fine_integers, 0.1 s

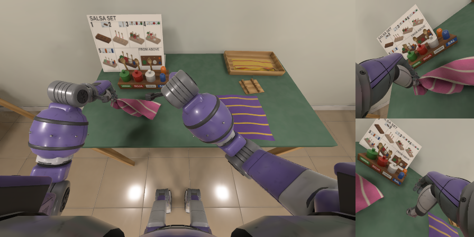R 461 10 172, 22 0 -98, 98 1 22, 55, tips 15 12 124, 21 82 125, 4 81 125, -13 82 122. L 479 301 112, 14 1 -99, -99 -4 -14, 0, tips 14 -41 125, 21 -52 126, 4 -50 125, -12 -47 121. Base. Head 0 60. Camera 116 0 551, 50 0 -87, 0 -100 0
46091,992,17155,20974,21136,2258,5477,1463,1176,12438,2086,8176,12532,382,8131,12479,-1278,8214,12163,47932,30054,11206,-21898,21023,-1483,0,1362,-4097,12471,2114,-5228,12621,359,-4994,12507,-1242,-4663,12121,0,0,0,-4,10479

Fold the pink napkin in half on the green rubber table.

45911,1410,16810,21039,21134,2203,5456,1492,1223,12465,2082,8182,12529,386,8137,12475,-1284,8233,12165,47952,30508,10882,-21586,21354,-1518,41,1874,-7145,11031,1879,-3145,11650,469,-4141,12066,-1240,-4647,12113,0,-15,0,0,10477
